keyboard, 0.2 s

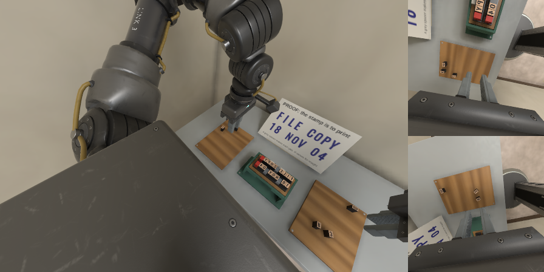R 383 362 20, 0 100 0, -72 0 -70, 21. L 104 363 306, 0 100 0, -71 0 -70, 21. Base. Camera 549, 0 81 59, 100 0 0

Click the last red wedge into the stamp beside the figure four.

L> a11 r2 w12
